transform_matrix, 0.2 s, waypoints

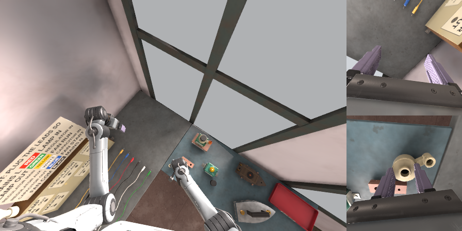R 251 -17 40, 0 0 -100, 20 98 0, 42. L 386 373 315, 0 0 -100, 0 100 0, 94. Base. Camera 215 9 1098, 36 6 -93, 16 -99 0
right matrix: -0.980 0.201 -0.003 0.251 0.201 0.980 0.000 -0.017 0.003 -0.001 -1.000 0.040; gripper: 0.042
left matrix: -1.000 0.000 0.000 0.386 0.000 1.000 0.000 0.373 0.000 0.000 -1.000 0.315; gripper: 0.094
base: 0.000 0.000 0.000

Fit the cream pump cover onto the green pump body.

right matrix: -0.980 0.200 -0.003 0.251 0.200 0.980 0.000 -0.017 0.003 -0.001 -1.000 0.040; gripper: 0.002
